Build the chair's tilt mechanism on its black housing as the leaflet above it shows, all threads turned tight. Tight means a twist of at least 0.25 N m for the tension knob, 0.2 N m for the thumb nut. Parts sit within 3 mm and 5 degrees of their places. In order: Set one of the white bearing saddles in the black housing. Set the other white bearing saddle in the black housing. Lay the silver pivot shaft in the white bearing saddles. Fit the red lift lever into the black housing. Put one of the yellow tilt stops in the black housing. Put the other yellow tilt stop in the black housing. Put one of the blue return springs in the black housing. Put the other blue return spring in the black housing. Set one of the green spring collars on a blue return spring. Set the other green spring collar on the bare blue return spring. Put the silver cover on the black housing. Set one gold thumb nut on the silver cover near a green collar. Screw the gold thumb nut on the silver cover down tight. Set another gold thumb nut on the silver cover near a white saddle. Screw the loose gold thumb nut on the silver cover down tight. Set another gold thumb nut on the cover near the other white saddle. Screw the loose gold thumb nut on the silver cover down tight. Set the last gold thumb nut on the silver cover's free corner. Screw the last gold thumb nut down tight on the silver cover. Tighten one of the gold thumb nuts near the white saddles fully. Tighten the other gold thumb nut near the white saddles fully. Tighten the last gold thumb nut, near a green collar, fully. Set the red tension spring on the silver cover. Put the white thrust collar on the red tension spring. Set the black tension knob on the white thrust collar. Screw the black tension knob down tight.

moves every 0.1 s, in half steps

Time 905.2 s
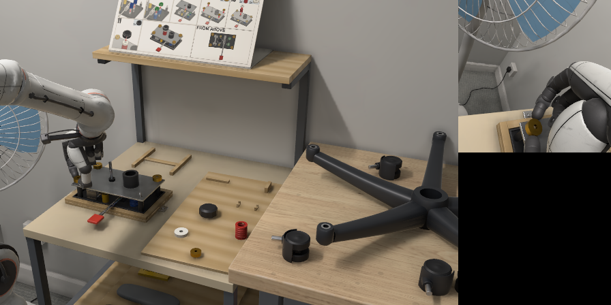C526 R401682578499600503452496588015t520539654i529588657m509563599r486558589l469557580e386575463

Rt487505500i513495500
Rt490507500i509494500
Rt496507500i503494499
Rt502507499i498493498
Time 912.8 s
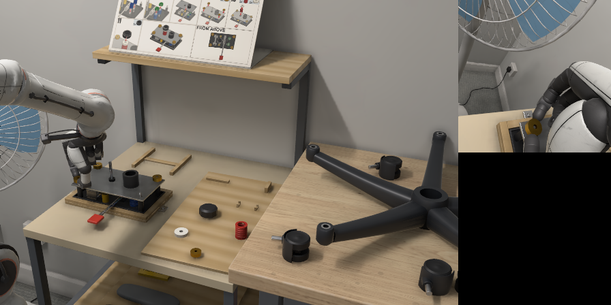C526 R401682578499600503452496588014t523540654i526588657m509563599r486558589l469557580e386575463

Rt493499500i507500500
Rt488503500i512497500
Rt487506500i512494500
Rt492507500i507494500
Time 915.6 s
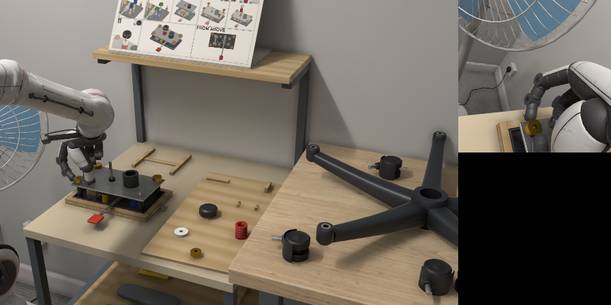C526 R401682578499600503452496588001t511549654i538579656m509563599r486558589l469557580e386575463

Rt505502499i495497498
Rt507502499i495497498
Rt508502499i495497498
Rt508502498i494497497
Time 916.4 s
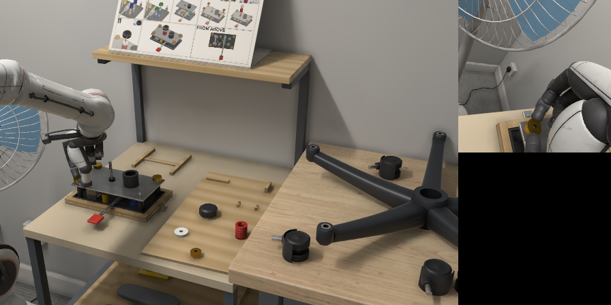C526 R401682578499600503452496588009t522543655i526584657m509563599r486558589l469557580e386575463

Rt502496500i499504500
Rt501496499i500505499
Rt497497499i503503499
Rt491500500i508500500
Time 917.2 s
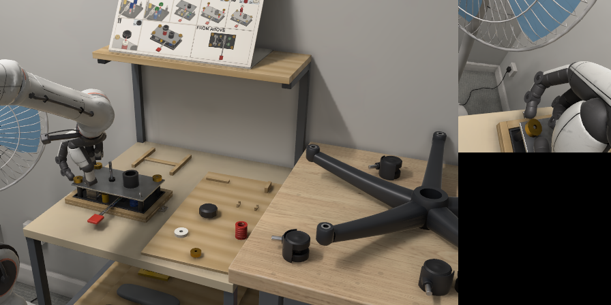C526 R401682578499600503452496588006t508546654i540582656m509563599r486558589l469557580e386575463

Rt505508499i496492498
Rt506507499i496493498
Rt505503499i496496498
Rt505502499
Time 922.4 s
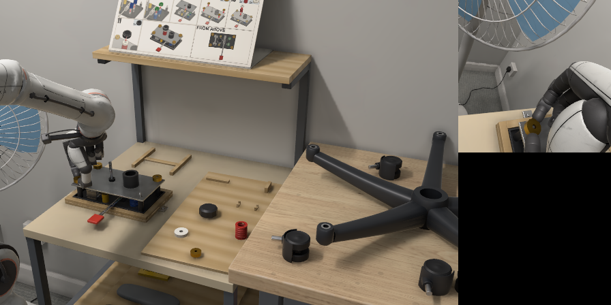C526 R401682578499600503452497588010t523543655i525585657m509563599r486558589l469557580e386575463

Rt501495500i500504500
hold
hold
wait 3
Rt500503500i499503500m500499505r500500503l500499502
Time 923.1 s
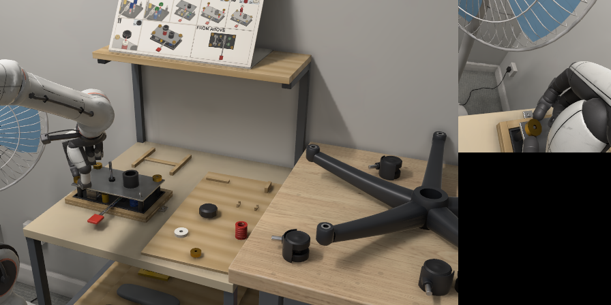C526 R401682578499600503452496588017t524538655i525588657m509563599r486558589l469557580e386575463

Rt501503500i499504500m500499506l501498504
Rt500504500i499502500m500500503r500500503l501498504
R500500497t501501500i500501500m500500502r500499502l500500502
R500500497500500503500i500501500r500499502l500500501
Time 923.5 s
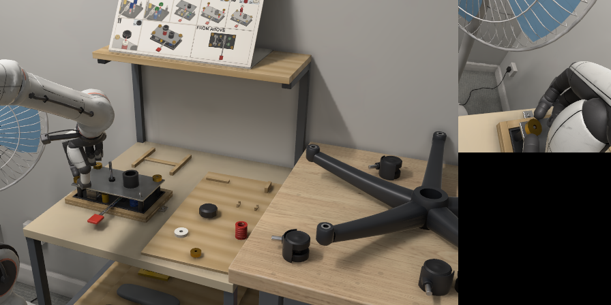C526 R401682578499600503452496588015t524541655i524592657m509562604r486558593l470555584e386575463

R500500497
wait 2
Rt500501500i500499500
Rt500505500i501495500
hold
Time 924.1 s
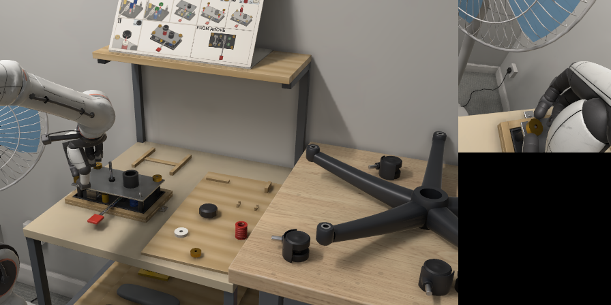C526 R401682577498600503452496588013t525542655i525591657m509562605r486557594l470555584e386575463

Rt499499500i500495500
Ri500495500
Rt500500499i500499499
Rt500504498i500498498m500500498r500500498l501500499
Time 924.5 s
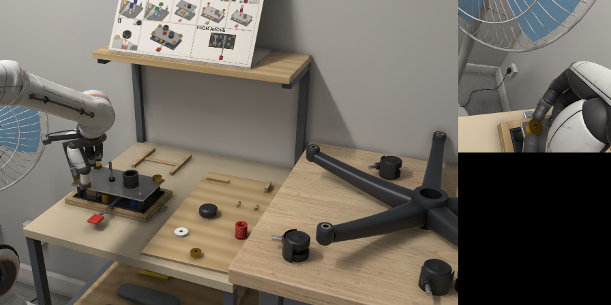C526 R401682578498600503452496588011t524542655i525587657m509562605r486557594l470555584e386575463

Rt501505498i501497498m500499495r500500496l501501496
Rr500500496
Rt501505499i501496499m500500495r500500496l501501496
Rt500505499m500500495r500500496l501501497
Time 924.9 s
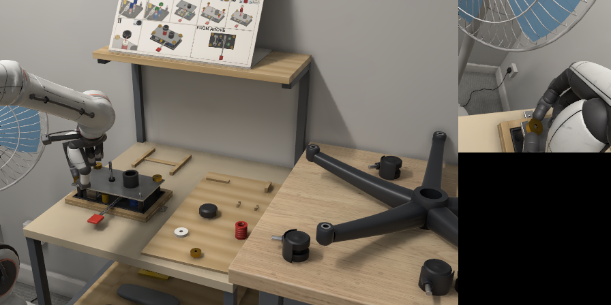C526 R401682577498600503452496588009t525543654i526586656m509562599r486557588l470557579e386575463

Rm500500496r499500496l501501497
Rm500500496r499501496l500501497
Ri500496498m500500496r500501496l500500497
Rm500500496r500501496l500501497
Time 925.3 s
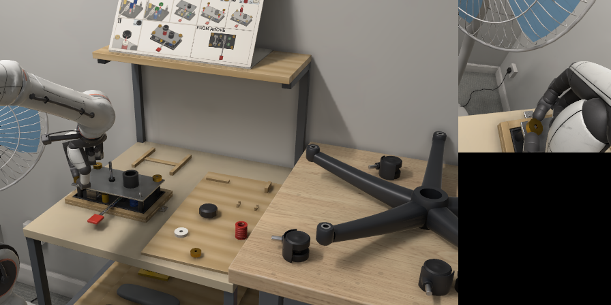C526 R401682577498600503452496588009t524543654i525586656m509562593r486558583l470558575e386575463

Rm500501496r500501497l500501497
hold
Rm500502498r499502498l500501498
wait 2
Rr500502499
hold
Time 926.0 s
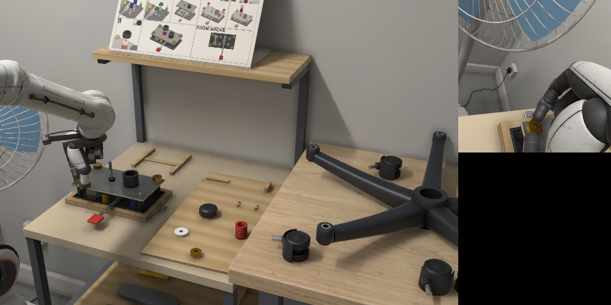C526 R401682577498600503452496588010t524543654i525586656m509564589r486561579l469559572e386575463

hold
Rt500504499m500500501r500499501l500500501
Rt500497500i500503500m500500503r500499503l500499502
Rt499495500i500505500m500499504r500499503l501499503
Rt495496500i505504500m500499504r500499503l501499503
Rt489500500i510500500m500500503r500499503
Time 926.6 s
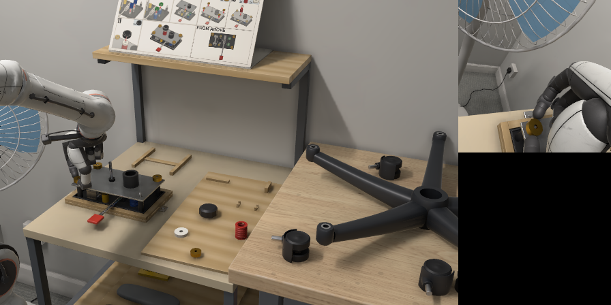C526 R401682578498600503452496588016t521539655i528591656m509563594r486559583l469558575e386575463

Rt486505500i514495500m500500503l500500502
Rt488506500i511494500r500500502
Rt495507500i504494500m500500502r500500502l501500502
Rt502507499i498493499
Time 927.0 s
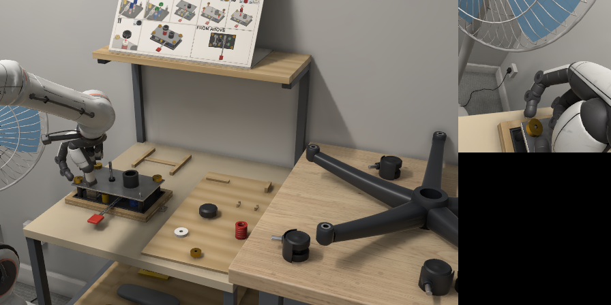C526 R401682578498600503452496588005t508546655i541584656m509563597r486559586l469558578e386575463

Rt505508499i495492498m500500501
Rt506505499m500500501r500500501
Ri497496498l500500501
Rt506503499i496497498m500500501
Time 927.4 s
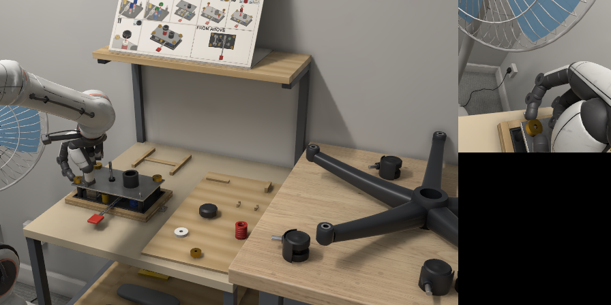C526 R401682578498600503452496588002t511549655i538581656m509563598r486559587l469558579e386575463

Rt507502499i495498498
Rt508502499i494498498
Rt509502498i494498498r500500501
Rt510503498i495497498
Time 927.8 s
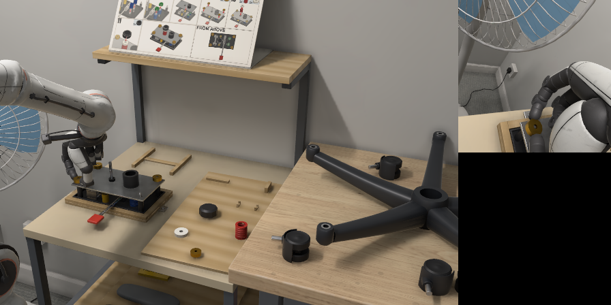C526 R401682578498600503452496588008t517545655i531585657m509563598r486559588l469558579e386575463

R500500497t509504498i495496498
Rt507505498
Rt504499499i497501499m500500501
Rt502496500i499504500
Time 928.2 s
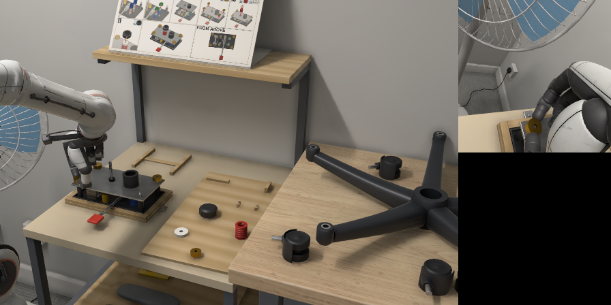C526 R401682578497600503452496588010t523543655i525587657m509563599r486559588l469558579e386575463

Rt501495500i499505500
Rt498496500i503503500
Rt492499500i508500500
Rt487503500i513497500
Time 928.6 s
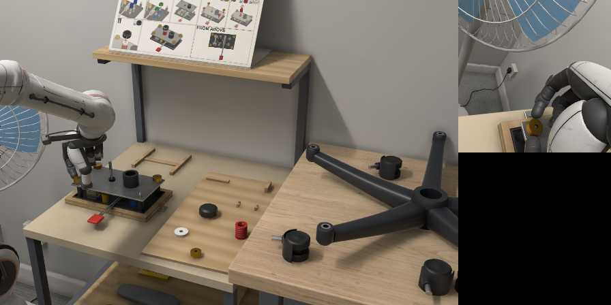C526 R401682577498600503452496588016t518539655i531590657m509563599r486559588l469558579e386575463

Rt486506500i512494500
Rt492507500i507494499
Rt499507500i500494499
Rt504508499i496493498
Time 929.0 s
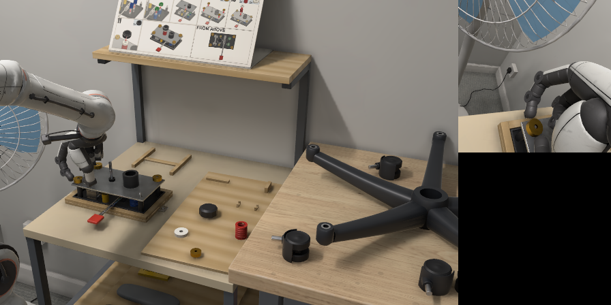C526 R401682577498600503452496588003t509548655i540582656m509563599r486559588l469558579e386575463

Rt505507498i495493498
Rt505504499i497495499
Rt506503499i497496498
Rt507502499i496497498
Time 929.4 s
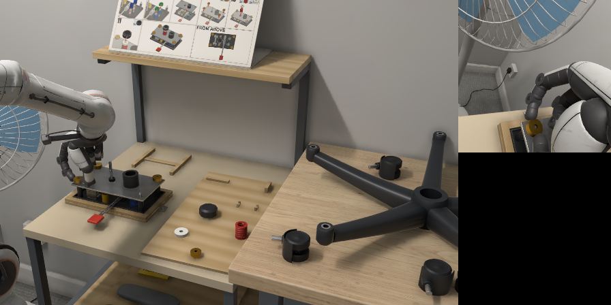C526 R401682577498600503452496588003t511548655i537581657m509563599r486559588l469558579e386575463

Rt508502498i495498497
Rt509502498i494498498
Rt509503498i494497498
Rt508503498i494497498
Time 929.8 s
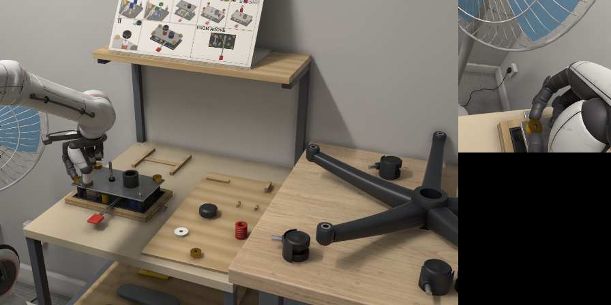C526 R401682578498600503452496588007t519545655i530585657m509563599r486559588l469558579e386575463

Rt507504498i495496498
Rt506504498
Rt502497500i498503500
Rt501494500i500506500
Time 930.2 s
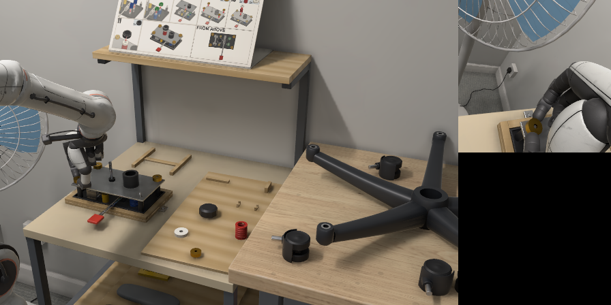C526 R401682578497600503452496588011t524543654i525587656m509563599r486559588l469558579e386575463

Rt499495500i501505500
Rt494498500i506502500
Rt488502500i511498500
Rt486505500i513495500
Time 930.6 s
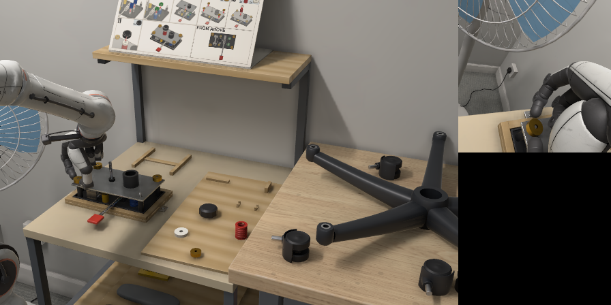C526 R401682577498600503452496588014t515541655i535589657m509563599r486559588l469558579e386575463

Rt490506500i509494500
Rt497506500i503494499
Rt503507499i498493498
Rt505508499i496492498
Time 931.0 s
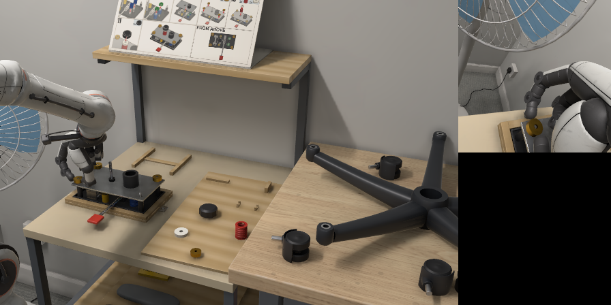C526 R401682577498600503452496588002t510549654i539581655m509563599r486559588l469558579e386575463

Rt505505499i496495499
Rt505503499
Rt506502499i496498499
Rt507502499i495498498
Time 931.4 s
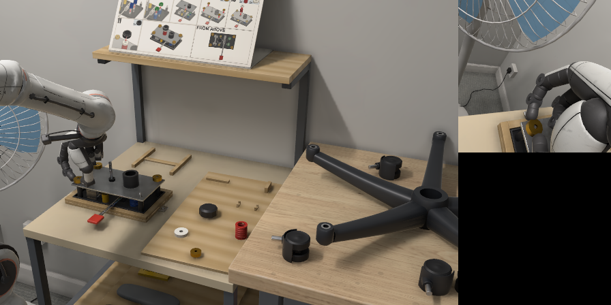C526 R401682577498600503452496588003t513548655i536581656m509563599r486559588l469558579e386575463

Rt507502499i494498498
Rt508502498i494498498
Rt508503498i494497498
Rt508504498i495497498
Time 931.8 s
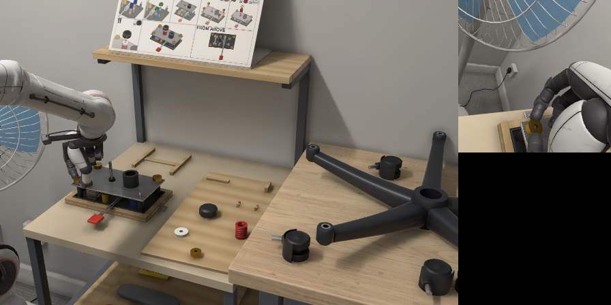C526 R401682578498600503452496588008t520545655i528585657m509563599r486559588l469558579e386575463

Rt507504498
Rt503498500i498502500
Rt501495500i499505500
Rt501495500i500505500
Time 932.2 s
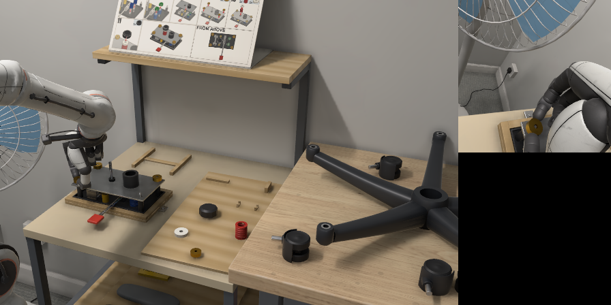C526 R401682577497600503452496588013t524541655i525589656m509563599r486559588l469558579e386575463

Rt497496500i504503500
Rt490500500i509500500
Rt486504500i513496500
Rt487506500i512494500
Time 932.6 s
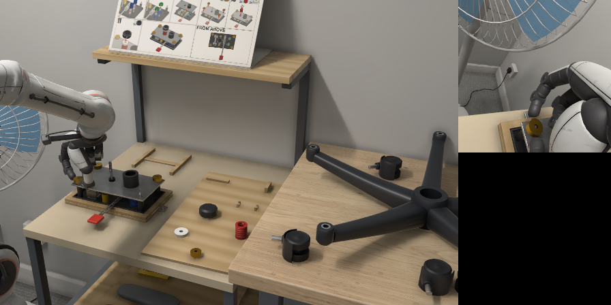C526 R401682577498600503452496588012t512542655i538588657m509563599r486559588l469558579e386575463

Rt494506500i506494500
Rt500507500i499494499
Rt504508499i495493498
Rt506506499i496494498
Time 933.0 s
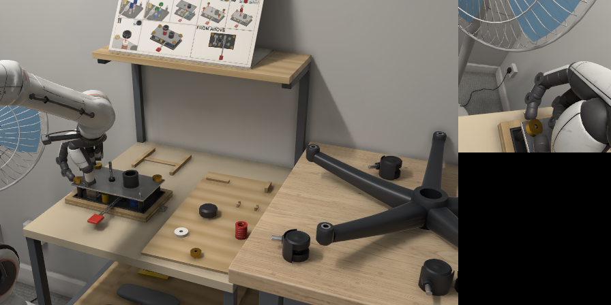C526 R401682577498600503452496588001t510550654i538580656m509563599r486559588l469558579e386575463

Ri497496499
Rt506502499i497497499
Rt506502499i495498498
Rt508501499i495498498
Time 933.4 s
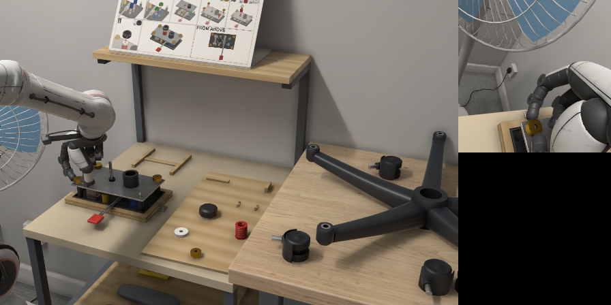C526 R401682577498600503452496588003t513548655i535582657m509563599r486559588l469558579e386575463

Rt508502498i494498498
Rt509502498i494498498
Rt508503498i494497498
Rt508504498
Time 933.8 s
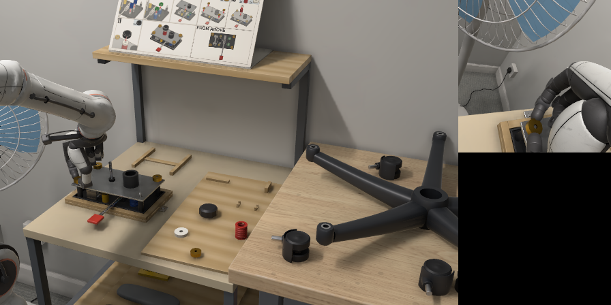C526 R401682578498600503452496588008t521545655i527585657m509563599r486559588l469558579e386575463

Rt504499500i497501500
Rt502497500i499504500
Rt501495500i500506500
Rt499496500i502504500
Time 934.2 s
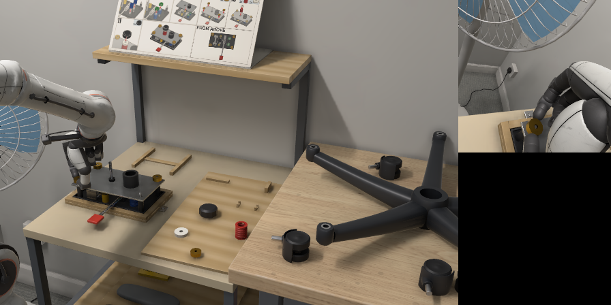C526 R401682577497600503452496588015t524541655i526590657m509563599r486559588l469558579e386575463

Rt493498500i507501500
Rt487502500i511497500
Rt486505500i513494500
Rt491506500i508494500
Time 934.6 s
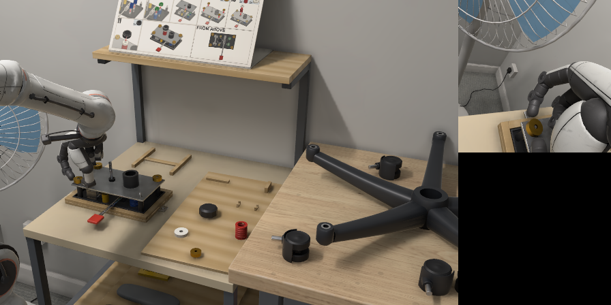C526 R401682577498600503452496588010t510543655i540586657m509563599r486559588l469558579e386575463

Rt498507500i502494499
Rt503508499i497493498
Rt505508499i495493498
Rt505504499
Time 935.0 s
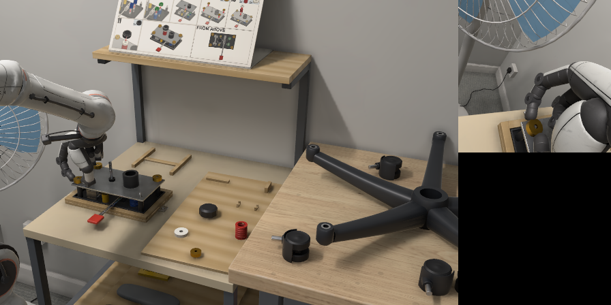C526 R401682577498600503452496588000t510550655i538580656m509563599r486559588l469558579e386575463

Rt505502499i497497499
Rt506502498i496498498
Rt507502499i495498498
Rt508502499i494498498
